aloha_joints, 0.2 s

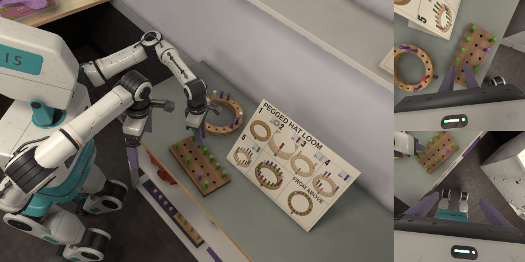R joints 149 9 -112 77 -32 98 -120, 372 -25 316, 0 0 -100, 0 -100 0, 128. L joints 112 38 -99 90 100 -88 41, 534 192 122, 17 -3 -99, -17 -99 0, 27. Torso joints 211. Base. Camera 590 -592 1178, -6 61 -79, 98 19 8
[1.946, 0.671, -1.724, 1.571, 1.750, -1.529, 0.721, 0.21, 2.608, 0.166, -1.951, 1.345, -0.560, 1.707, -2.100, 1.00, 0.211, 0.000, 0.000, 0.000]

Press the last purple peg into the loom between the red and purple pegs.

[1.915, 0.556, -1.707, 1.511, 1.744, -1.496, 0.692, 0.21, 2.608, 0.166, -1.951, 1.344, -0.559, 1.707, -2.100, 1.00, 0.211, 0.000, 0.000, 0.000]
